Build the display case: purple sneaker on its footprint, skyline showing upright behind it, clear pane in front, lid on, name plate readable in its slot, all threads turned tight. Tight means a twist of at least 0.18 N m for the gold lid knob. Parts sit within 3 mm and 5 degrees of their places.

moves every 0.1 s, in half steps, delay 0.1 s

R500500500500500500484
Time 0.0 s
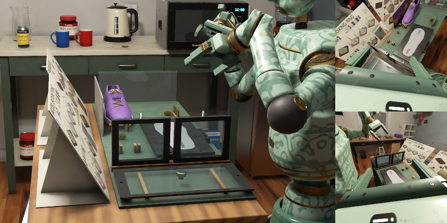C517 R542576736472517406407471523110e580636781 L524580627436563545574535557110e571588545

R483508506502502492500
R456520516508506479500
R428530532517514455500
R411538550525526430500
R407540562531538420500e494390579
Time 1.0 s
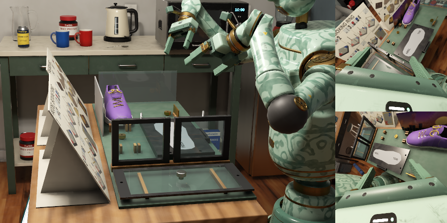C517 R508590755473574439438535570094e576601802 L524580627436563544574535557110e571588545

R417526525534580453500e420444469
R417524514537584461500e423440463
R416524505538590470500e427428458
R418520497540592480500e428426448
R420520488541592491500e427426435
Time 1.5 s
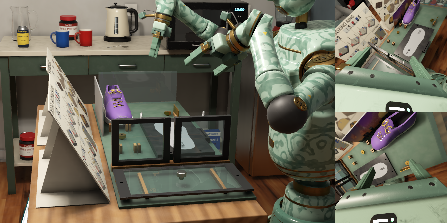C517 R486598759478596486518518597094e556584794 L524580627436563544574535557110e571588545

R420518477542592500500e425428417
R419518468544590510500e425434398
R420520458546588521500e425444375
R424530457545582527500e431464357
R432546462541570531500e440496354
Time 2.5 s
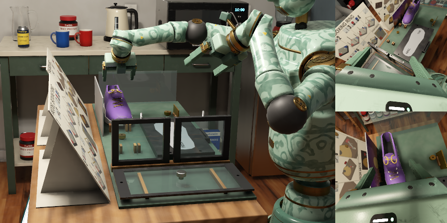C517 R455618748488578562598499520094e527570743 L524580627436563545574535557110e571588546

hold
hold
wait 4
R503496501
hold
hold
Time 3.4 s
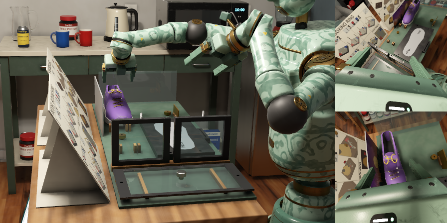C517 R455618748488578561598499520094e527570744 L524580627436563545574535557110e571588545

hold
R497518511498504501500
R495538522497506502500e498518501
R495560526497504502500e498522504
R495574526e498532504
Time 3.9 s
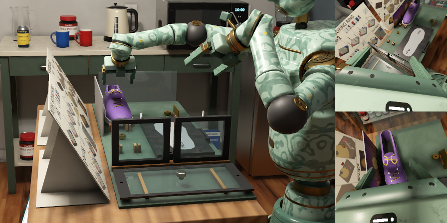C517 R454624751489579561598500518094e527573744 L524580627436563545574535557110e571588545

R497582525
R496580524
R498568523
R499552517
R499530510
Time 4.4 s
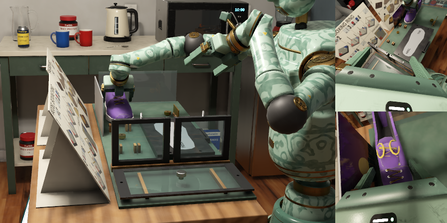C517 R453642756489579560599500517094e527583743 L524580627436563545574535557110e571588545

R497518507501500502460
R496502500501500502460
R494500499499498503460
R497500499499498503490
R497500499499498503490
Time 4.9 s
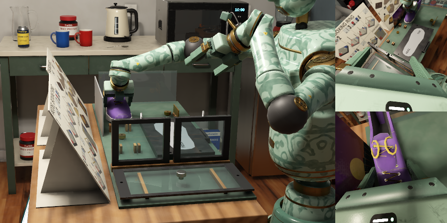C517 R453646758490579561599500517080e527586743 L525580627436563545574535557110e571588545

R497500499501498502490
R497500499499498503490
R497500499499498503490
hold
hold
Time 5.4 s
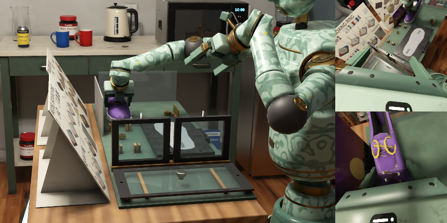C517 R453646758489579561599500517078e527586743 L524580627436563545574535557110e571588545

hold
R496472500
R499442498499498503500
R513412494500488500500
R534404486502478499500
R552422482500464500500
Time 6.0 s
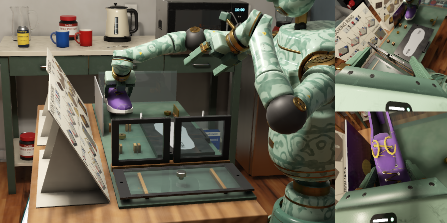C517 R455634757485579559597501524078e527578749 L524580627436563545574535557110e571588545

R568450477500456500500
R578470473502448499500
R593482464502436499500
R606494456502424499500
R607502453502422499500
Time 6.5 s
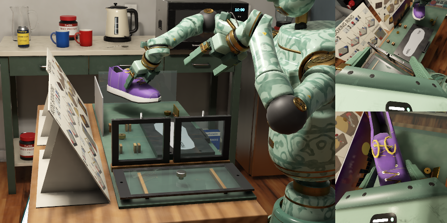C517 R477624748454578542569502573078e544563780 L524580627436563545575535557110e571588545

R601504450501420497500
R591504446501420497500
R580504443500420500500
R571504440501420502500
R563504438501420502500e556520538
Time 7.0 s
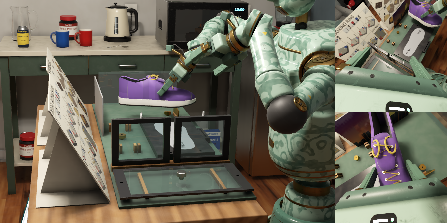C517 R500626734438578501502501600078e563569798 L524580627436563545575535557110e571588545

R554504436501418502500e548514529
R545504435500420500500
R535504434500420500500
R525504433499420503500
R516502431499420503500
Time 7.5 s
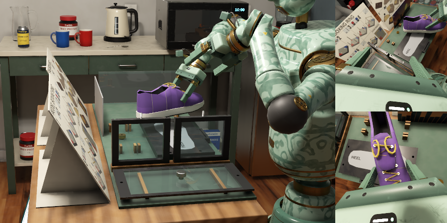C517 R510628718451579462439501579078e569571802 L524580627436563545574535557110e571588545

R507502432499420503500
R495504430499420503500
R489506429498420501500
R486510431498424501500
R487516437498430501500
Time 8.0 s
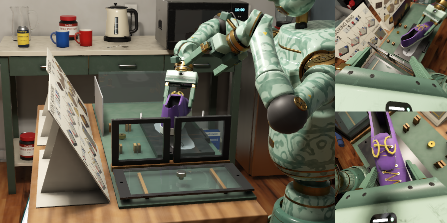C517 R510631698495579438400501509078e552570790 L524580627436563544574535557110e571588546

R493526455497450502500
R498528473497470502500
R500520488498486501500
R500506496500494500500
hold
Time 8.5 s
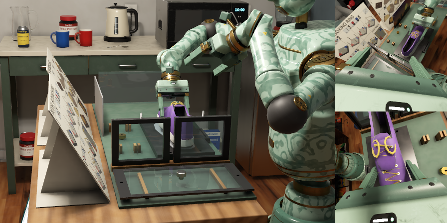C517 R509636691511578438402501482078e543574781 L524580627436563545574535557110e571588546

R500496500498500501500
hold
R501496502
R501498506
R502500518499500498500e508494509
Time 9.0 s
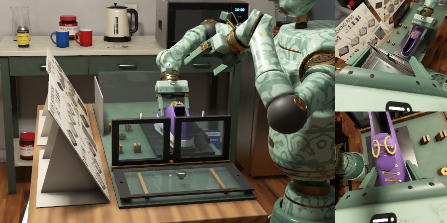C517 R509636691511578438402500482078e543574781 L524580627436563545574535557110e571588545

R502502529e510498513
R499502533499500498500
R499504529499502498500
R501508516499502498500
R503514505
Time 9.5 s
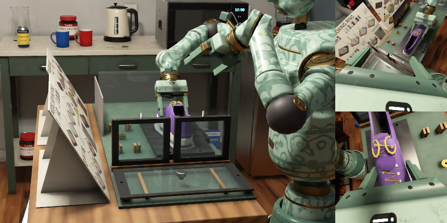C517 R508638698512578438402501483078e546575784 L524580627436563545574535557110e571588545

hold
hold
hold
R501498502
R499500503497498499500
R499502503
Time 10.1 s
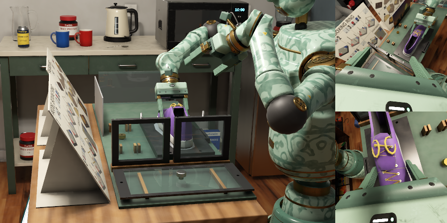C517 R508640698513577438402502482078e546576785 L524580627436563545574535557110e571588545

R499502503
hold
R501500502500500500500
hold
hold
R502500499502500499526
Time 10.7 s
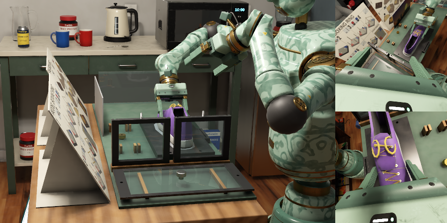C517 R508640699513576437402502481078e546577785 L524580627436563545574535557110e571588545

hold
hold
hold
R499494503
R497468511
R496436521
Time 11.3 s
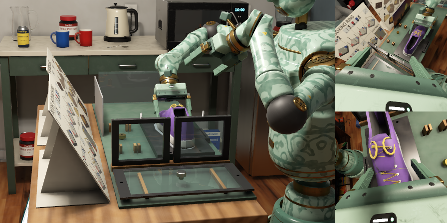C517 R508640699514577437402502481104e546577785 L524580627436563545574535557110e571588545

R496404531
R495386534
R498380520498500501500e520452509
R501386502e512450500
R501402494
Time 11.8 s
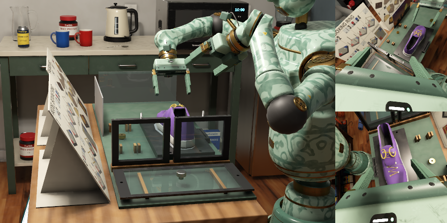C517 R507613705513576437402501482104e552564789 L524580627436563545574535557110e571588545

R501428494
R501460497
R500484500
hold
hold
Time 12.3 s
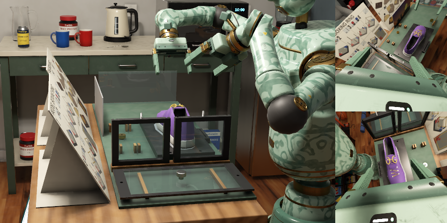C517 R508600704513576437402501481104e553561788 L524580627436563545574535557110e571588545

hold
hold
B499498503
B496492513
B491483528
R504498502 B487474542
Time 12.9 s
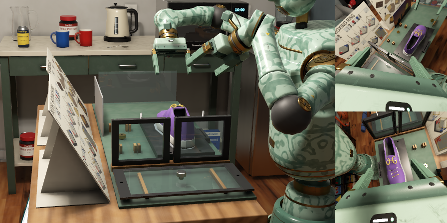C517 R508600703516576437403502477104e550561789 L527580626435563542572535560110e578588547

B483467553
B481461562
B479457568
B479456570
B479456571
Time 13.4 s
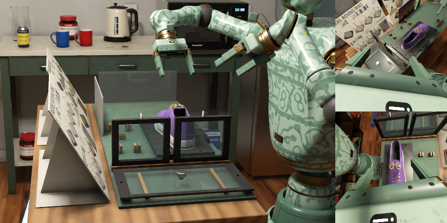C517 R511600697528576442409502458104e537561789 L546580626427563528559535573110e607588556

B480458567
B482463559
B485469549
B488477538
B492486524
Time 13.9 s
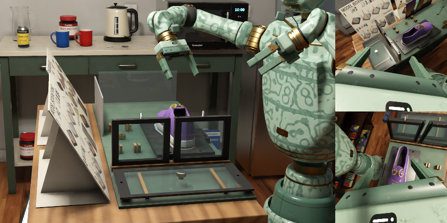C517 R516600692541576449421501439104e518561786 L566580630423563511540535584110e645588579

hold
hold
hold
hold
hold
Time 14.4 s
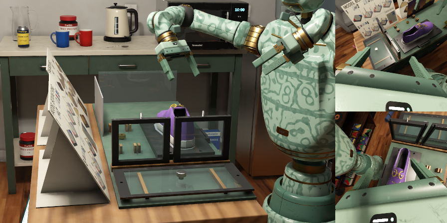C517 R517600691542576450422502437104e517561786 L568580630423563510539535585110e648588580

R502502485508510498460
R499504468519522493460
R491502470532540487461
R485498483542556484500
R483496487549570484500
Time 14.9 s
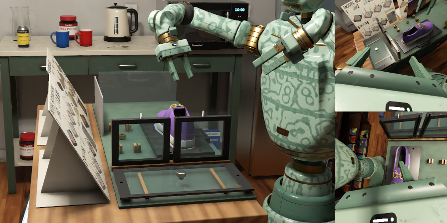C517 R515601685536583457409520463044e516556778 L568580630423563510539535585110e648588580

R486494481550578486500
R495494461549582488500e513442426
R508492444547584492500e518440404
R518492423543586497500e527444384
R528492408539586499500
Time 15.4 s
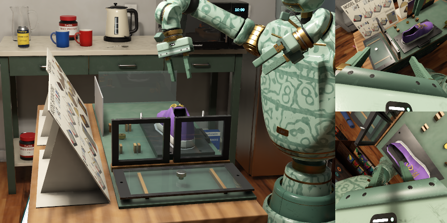C517 R514599676522594475412530536044e519544762 L568580630423563509539535585110e648588580

R536492398534582502500
R543494391528576507500
R546500392521570508500
R545512397520564509500
R537532416514552508500
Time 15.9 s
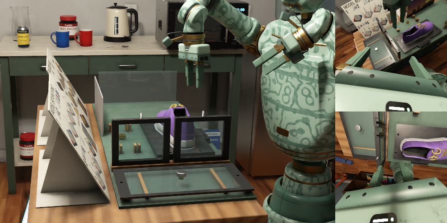C517 R524598648507599493458510590044e532537726 L568580630423563509539535585110e647588580

R528550436510538508500
R515554463505522504500e514546454
R507550484501510502500
R501532497
R500514500
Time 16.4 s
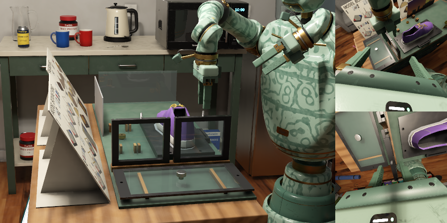C517 R530611636502600499482501598044e541548707 L568580630423563510539535585110e648588580

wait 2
R501500502
hold
R501502502
R500514504
R501532506
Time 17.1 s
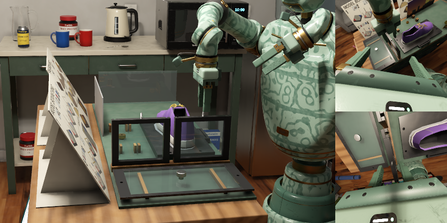C517 R530612636501600499481501598044e541548707 L568580630423563510539535585110e648588580

R500546504
R501552502502500499500
R501548502
R501536502
R501518502
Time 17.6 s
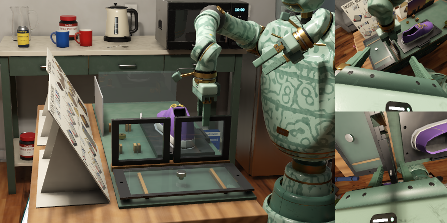C517 R530625637502600500482500598044e538554706 L568580630423563510539535585110e648588580

R500506500
hold
R501500502500500500460
R501498502500500500460
R501498502498500501460
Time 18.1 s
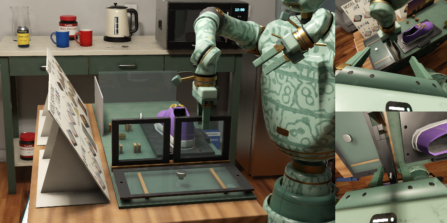C517 R529626637502600500482500598015e538555706 L568580630423563510539535585110e648588580

R500498500498500501485
hold
hold
hold
R502472503
R505446509500494500500
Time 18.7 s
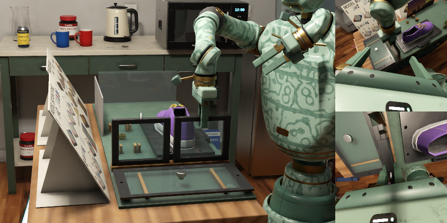C517 R529626637502600499482501598016e538555707 L568580630423563510539535585110e648588580

R518436536500472500500
R532442567500448500500
R543450596500428500500
R548458612500416500500
R546466617502410499500
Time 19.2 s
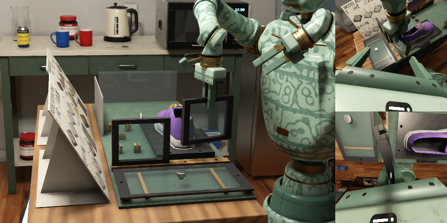C517 R535613649501600499450501587016e534541720 L568580630423563510539535585110e648588580

R539468617503408501500
R527470613503408501500
R516470610502408499500
R501472608502408499500
R488472606502408499500
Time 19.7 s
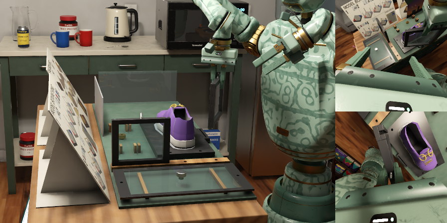C517 R543605679500600499402500521016e528532747 L568580630423563510539535585110e648588580

R472472604502408499500e500500610
R460470600503408501500
R447470596501408502500
R434472595500408500500e501542608
R420472592502408499500e498556595
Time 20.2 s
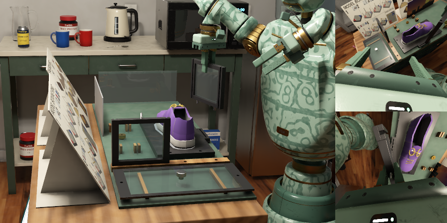C517 R533597708500600499425499434016e528536783 L568580630423563510539535585110e648588580

R408474587503408501500e501556582
R402482584501412502500e503556569
R399494581501414502500e504550556
R414522570501428502500
R432554554503444501500
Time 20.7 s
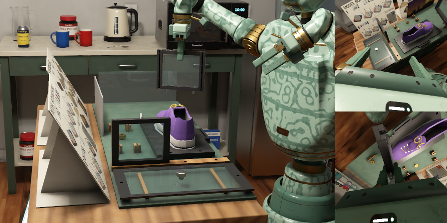C517 R509593730500600498496498400016e528550800 L568580630423563510539535585110e648588580

R456588532503464501500
R479606515500482500500
R495594508500494500500
R500568504
R501536502
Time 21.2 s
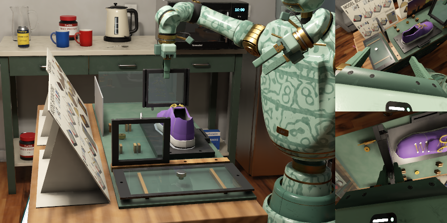C517 R501614736500600498518498402016e527559803 L568580630423563510539535585110e648588580

R500516500
hold
hold
hold
R501500502
R500506500
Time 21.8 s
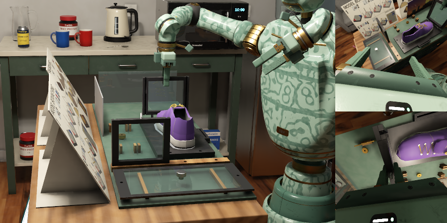C517 R501619736500600499518499402016e526561803 L568580630423563510539535585110e648588580

R500508500
R500508500
R501510502
R501510502
R501508502
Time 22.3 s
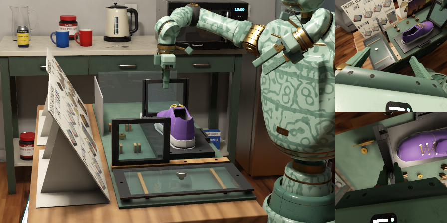C517 R500622736500600499518499402016e526562803 L568580630423563510539535585110e648588580

R500508500
R502508499
R502508499
R501508502
R501508502
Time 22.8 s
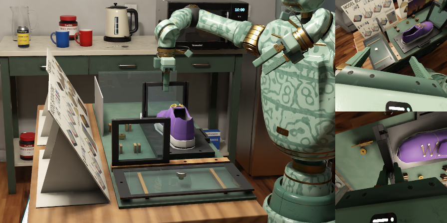C517 R500625736500600499518499402016e525563803 L568580630423563510539535585110e648588580

hold
hold
R500498500
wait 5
R503500501500500500528
hold
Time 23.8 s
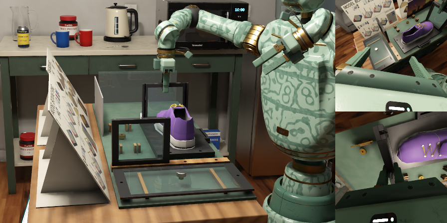C517 R500626736500600499518499402016e525563803 L568580630423563510539535585110e648588580

hold
R500498500
R500484500
R500454500
R500426496498502501500
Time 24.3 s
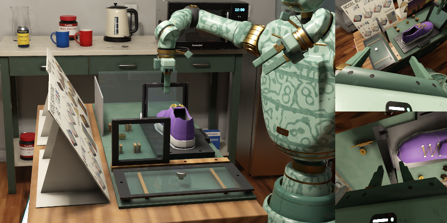C517 R500623736500600499518499402044e526562804 L568580630423563510539535585110e648588580

R496406486499510503500
R484408463499524506500
R469424430497546511500
R458450401494564513500
R451472382489576516500
